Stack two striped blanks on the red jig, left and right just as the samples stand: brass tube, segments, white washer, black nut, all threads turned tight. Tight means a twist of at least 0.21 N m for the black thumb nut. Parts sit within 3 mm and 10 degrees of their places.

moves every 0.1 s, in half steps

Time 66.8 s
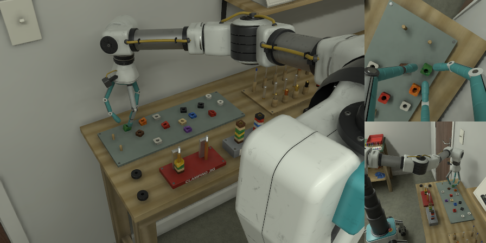C538 R449681475493599491449504586035t500476699i521512699m479512700e534594437

R507538495
R505532496
R501520496
hold
hold
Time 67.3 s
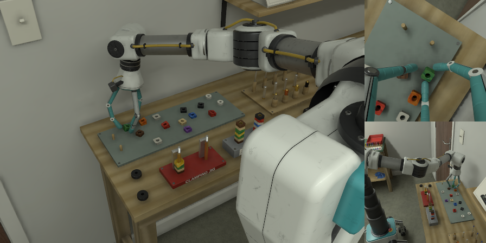C538 R450686475488598487449505586034t500476699i521512699m479512699e536598437

hold
Rt500502500i498499500m502499500
Rt500504500i496498500m504498500
Rt500504500m504498500
R501498496t500504500i496498500m504498500
Rt500504500i496498500m504498500
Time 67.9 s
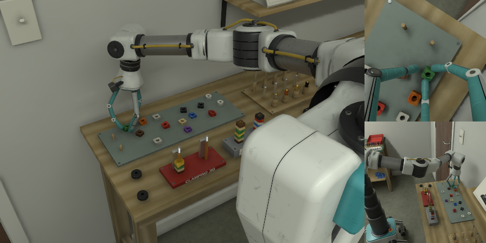C538 R449686475488598487449505586024t500482699i517510699m484509699e536598436

Rt500504500i500500501m500500501
Rt500504500i501501500m500501500
Rt500504501
Rt500504500
Rt500505500
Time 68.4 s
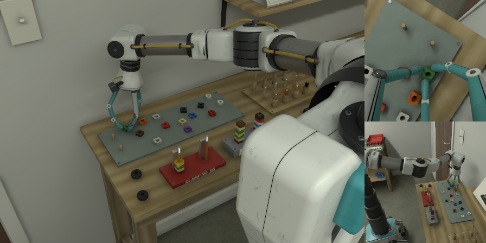C538 R450686475488598487449505586021t500489700i518510700m484509699e536598437

Rt500506500i499500500
Rt500505500
Rt500505500
Rt500502499i496498499m503498499
R501494497
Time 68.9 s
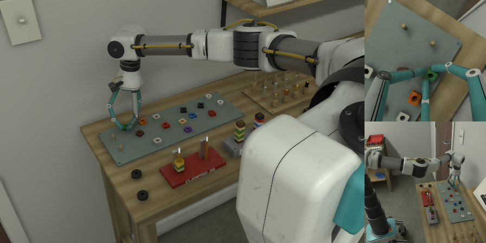C538 R450686475488598487449505586016t500495699i517510700m484509699e536598437

R501478496t500501499i495497499m505497499
R506458492i496498499
R520438472501500497500m504499499e545476524
R540430450504500494500e572468536
R560430424507500489500
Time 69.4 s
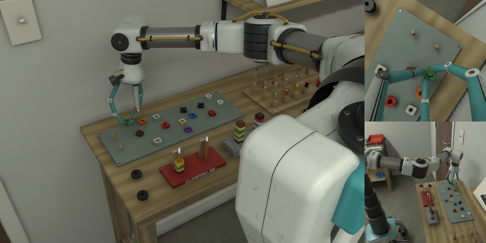C538 R453677471490599489449505586015t500495699i517509700m485508699e542594440

R575438406508500487500
R582442397507500485500
R587446393507500485500
R587446393507500485500
R587448391507500483500e562476512
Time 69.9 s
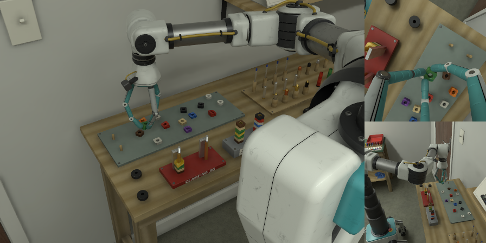C538 R470666451499600495449504586015t500495699i517509700m485508699e561590446

R587452391507500483500e550476510
R587458391507500483500e545478507
R582472395507500485500t500501500
R577484405507500485500
R560494424504500488500
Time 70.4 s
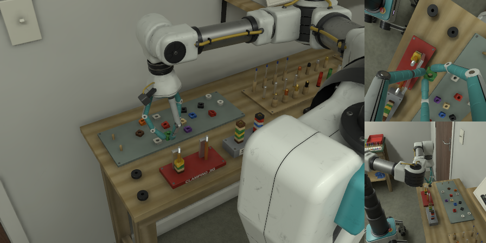C538 R487660432509600501450504586015t500495699i517509700m485508699e570587447

R543500442503500490500
R526500465
hold
R506498492i495499499
R501498496499500498500
